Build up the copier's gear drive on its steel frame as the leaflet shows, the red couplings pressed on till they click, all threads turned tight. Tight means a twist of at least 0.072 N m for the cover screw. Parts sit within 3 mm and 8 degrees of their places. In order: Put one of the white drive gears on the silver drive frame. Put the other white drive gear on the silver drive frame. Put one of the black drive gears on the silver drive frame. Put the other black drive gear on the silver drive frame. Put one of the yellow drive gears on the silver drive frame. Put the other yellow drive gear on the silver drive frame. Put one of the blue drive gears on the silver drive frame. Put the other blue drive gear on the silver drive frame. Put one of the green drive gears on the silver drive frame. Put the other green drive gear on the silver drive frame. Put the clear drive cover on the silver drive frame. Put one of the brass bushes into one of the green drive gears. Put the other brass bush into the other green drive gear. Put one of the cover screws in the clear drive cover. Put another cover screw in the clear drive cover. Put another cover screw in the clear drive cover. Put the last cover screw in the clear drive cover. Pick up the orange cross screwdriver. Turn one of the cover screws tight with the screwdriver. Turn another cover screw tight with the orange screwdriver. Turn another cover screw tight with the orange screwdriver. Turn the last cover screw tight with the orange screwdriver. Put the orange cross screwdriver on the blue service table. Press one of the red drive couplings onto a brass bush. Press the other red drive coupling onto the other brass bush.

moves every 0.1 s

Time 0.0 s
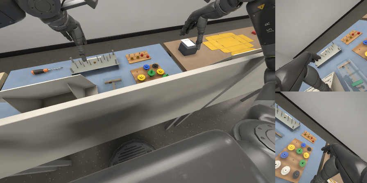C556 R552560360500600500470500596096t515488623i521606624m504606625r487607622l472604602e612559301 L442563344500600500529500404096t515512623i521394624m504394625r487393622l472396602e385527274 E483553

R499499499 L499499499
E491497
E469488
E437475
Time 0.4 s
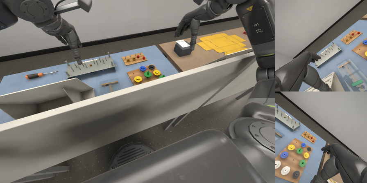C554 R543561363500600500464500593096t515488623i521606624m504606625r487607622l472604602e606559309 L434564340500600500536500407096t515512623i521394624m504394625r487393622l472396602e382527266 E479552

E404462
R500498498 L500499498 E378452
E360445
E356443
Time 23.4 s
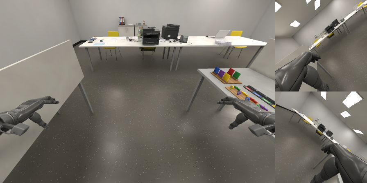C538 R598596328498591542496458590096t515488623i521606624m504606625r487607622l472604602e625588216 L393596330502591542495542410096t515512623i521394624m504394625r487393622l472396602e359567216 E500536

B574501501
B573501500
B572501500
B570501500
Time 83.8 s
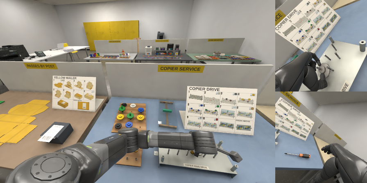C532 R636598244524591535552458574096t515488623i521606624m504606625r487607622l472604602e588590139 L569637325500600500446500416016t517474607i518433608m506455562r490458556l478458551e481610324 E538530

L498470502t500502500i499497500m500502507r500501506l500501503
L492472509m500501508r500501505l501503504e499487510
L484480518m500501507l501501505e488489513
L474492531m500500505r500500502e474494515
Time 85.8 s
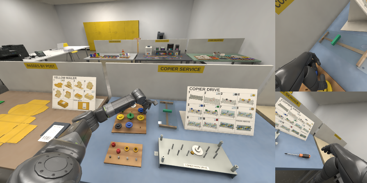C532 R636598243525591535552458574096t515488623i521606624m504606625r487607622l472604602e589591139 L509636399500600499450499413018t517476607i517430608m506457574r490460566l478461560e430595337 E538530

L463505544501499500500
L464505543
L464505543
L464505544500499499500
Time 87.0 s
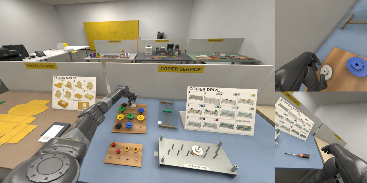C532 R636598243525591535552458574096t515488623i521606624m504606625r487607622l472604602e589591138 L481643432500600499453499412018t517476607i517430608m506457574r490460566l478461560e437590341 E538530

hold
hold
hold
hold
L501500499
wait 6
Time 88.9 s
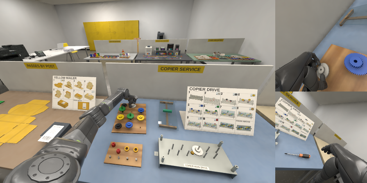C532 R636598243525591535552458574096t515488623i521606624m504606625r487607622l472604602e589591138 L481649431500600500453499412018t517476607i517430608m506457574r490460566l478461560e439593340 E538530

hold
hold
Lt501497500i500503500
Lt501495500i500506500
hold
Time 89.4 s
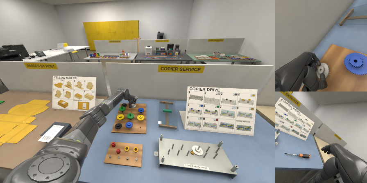C532 R636598243525591535552458574096t515488623i521606624m504606625r487607622l472604602e589591138 L481650431500600500453499412014t517474607i517433608m506457574r490460566l478461560e439593340 E538530

Li500506500
Lt500498500i501506500
Lt500501500i500501499
Lt500500499i501502498m500500499r500500499l501500499
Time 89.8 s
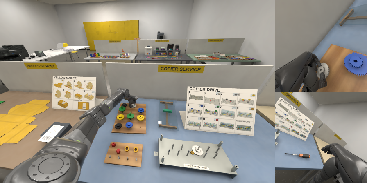C532 R636598243525591535552458574096t515488623i521606624m504606625r487607622l472604602e589591138 L481649431500600500453500412010t517472607i518437609m506457574r490460566l478461560e439593340 E538530

Lt500496498i501504497m500500497r500500497l501500497
Lt500494497i501506497
Lm500500497r500500497l501500497
Lt501494498i501508498m500500497r500500497
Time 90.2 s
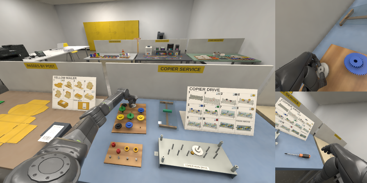C532 R636598243525591535552458574096t515488623i521606624m504606625r487607622l472604602e589591138 L481650431500600500453499412009t517471606i518437608m506457571r490460563l479461557e439593340 E538530

Li501508497m500500497l500500498
Lm500500497r500500497l500500498
Lm500500497l500500498
L500497499m500500497r500499497l500499498
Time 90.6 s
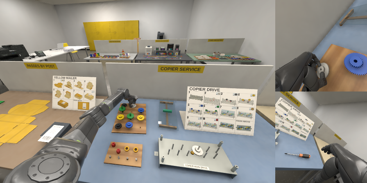C532 R636598243525591535552458574096t515488623i521606624m504606625r487607622l472604602e589591138 L481649431500600500453499412008t518470606i518437608m506457567r490460559l479460554e439593340 E538530

L500491499
L501483498t499495497m500500497l500499498
L503476497
L510475489500505499500m500499498r500499499l500499499
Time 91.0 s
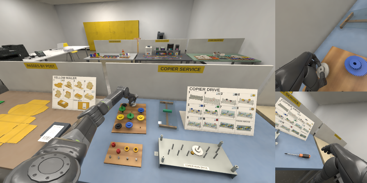C532 R636598243525591535552458574096t515488623i521606624m504606625r487607622l472604602e589591138 L482644431500600500453499412008t518470606i518437608m506457564r490459557l478459552e437591340 E538530

L520480479500512499500
L527487471500517500500e486500497
L532491467500520500500m500499500r499499499e490501497
L534492465500520500500e494502498
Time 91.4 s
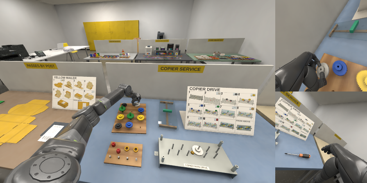C532 R636598243524591534552458574096t515488623i521606624m504606625r487607622l472604602e589590138 L492637420500600500435500424009t518470606i518437608m506455563r490458556l478458551e431591339 E538530

L535493465500520500500e498503498
L534494465500519500500
L534493465499520500500
L534493465499520499500
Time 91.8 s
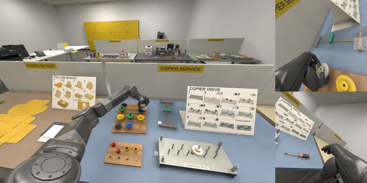C532 R636598243525591535552458574096t515488623i521606624m504606625r487607622l472604602e589590138 L506635406500600500417500444009t518470606i518437608m506455563r490458556l478458551e431592338 E538530

L535492465500520499500
L533493464500519500500
L532493461500518500500
L529493458499517500500
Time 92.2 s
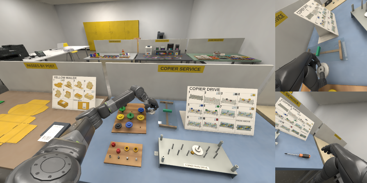C532 R636598243525591535552458574096t515488623i521606624m504606625r487607622l472604602e589590138 L520632390500600501405500469009t518470606i518437608m506455563r490458556l478458551e435594339 E538530

L526494454499517500500
L525494452500516500500
L524495451500516500500
L524494451499516500500e509502500
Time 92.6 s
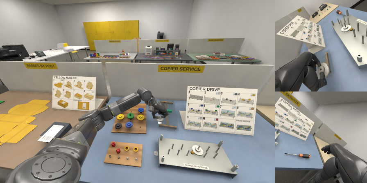C532 R636598243525591535552458574096t515488623i521606624m504606625r487607622l472604602e589590139 L530630371500600501400500492009t518470606i518437608m506455563r490458556l478458551e438596338 E538530

L525494450499516500500
L524494451500516499500
L524494450500516500500
L524494451499516500500
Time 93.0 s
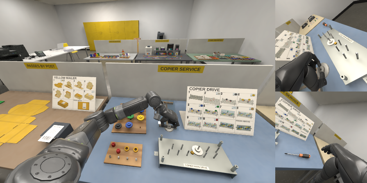C532 R636598243524591535552458574096t515488623i521606624m504606625r487607622l472604602e588591139 L540628350500600501401500515009t518470606i518437608m506455563r490458556l478458551e444598338 E538530

L525494451499516500500
L525494451500516500500
L524493451500516500500
L521496457500514500500
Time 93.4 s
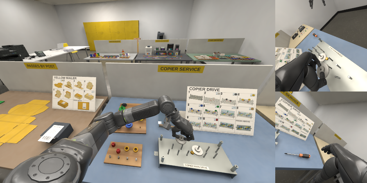C532 R636598243524591535552458574096t515488623i521606624m504606625r487607622l472604602e588591139 L550626330500600501407500537009t518470606i518437608m506455563r490458556l478458551e455600338 E538530

L516499466499511499500
L510501479499507499500
L504504491
L500504498
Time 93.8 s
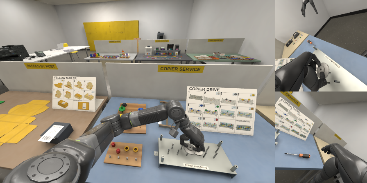C532 R636598244524591535552458574096t515488623i521606624m504606625r487607622l472604602e588591139 L555626320500600500412500547009t518470606i518437608m506455563r490458556l478458551e461601336 E538530

L499503501500500500500
L499501501
hold
hold
hold
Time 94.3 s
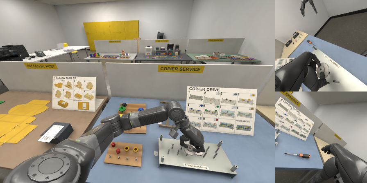C532 R636598244524591535552458574096t515488623i521606624m504606625r487607622l472604602e588591139 L555627320500600500412500547009t518470606i518437608m506455563r490458556l478458551e461602336 E538530

hold
hold
L499499501
hold
hold
L499499501
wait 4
L498501500
L498502500
L499504500i502509496r500499500
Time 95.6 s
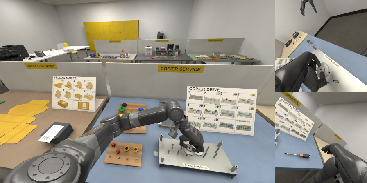C532 R636598244524591535552458574096t515488623i521606624m504606625r487607622l472604602e588591139 L555628320500600500412500547009t518470606i518437608m506455563r490458556l478458551e461602336 E538530

L500504500
L499504500
hold
L499500501
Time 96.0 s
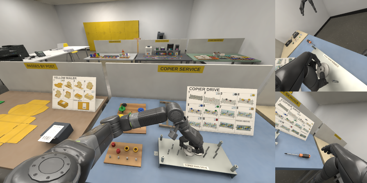C532 R636598244524591535552458574096t515488623i521606624m504606625r487607622l472604602e588591139 L555629320500600500412500547009t518470606i518437609m506455563r490457556l478458551e461602336 E538530

hold
hold
L499506500
L499514500
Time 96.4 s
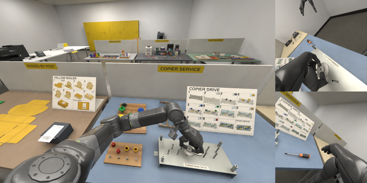C532 R636598244524591535552458574096t515488623i521606624m504606625r487607622l472604602e588591139 L555630320500600500412500547009t518470606i518437609m506455563r490457556l478458551e461603336 E538530

L499519500
L499518501
L499515501
L499511501
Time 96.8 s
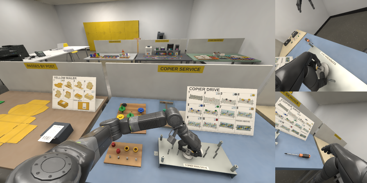C532 R636598244524591535552458574096t515488623i521606624m504606625r487607622l472604602e588591139 L555637320500600500412500547009t518470606i518437609m506455563r490457556l478458551e459606334 E538530

L499507501
Lt500497498i501507496
L499501500t500499500i500503499
Lt500501500i500499500
